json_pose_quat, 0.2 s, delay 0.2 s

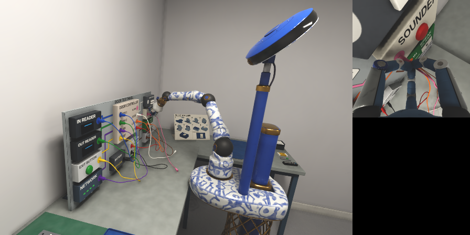R 644 -395 297, 58 -39 -71, -81 -18 -56, 0, tips 0 -6 131, 9 3 135, -7 5 134. Base. Camera 136 1055 663, 19 -95 -24, -97 -22 8
{"arm": {"position": [0.644, -0.395, 0.297], "rotation": [0.066, -0.672, 0.637, -0.372], "gripper": 0.000, "thumb": [0.000, -0.006, 0.131], "index": [0.009, 0.003, 0.135], "middle": [-0.007, 0.005, 0.134]}, "base": [0.000, 0.000, 0.000]}

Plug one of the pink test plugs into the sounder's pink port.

{"arm": {"position": [0.660, -0.393, 0.295], "rotation": [0.069, -0.672, 0.635, -0.375], "gripper": 0.015, "thumb": [0.000, 0.006, 0.121], "index": [-0.018, -0.010, 0.109], "middle": [0.018, -0.011, 0.110]}, "base": [0.000, 0.000, 0.001]}
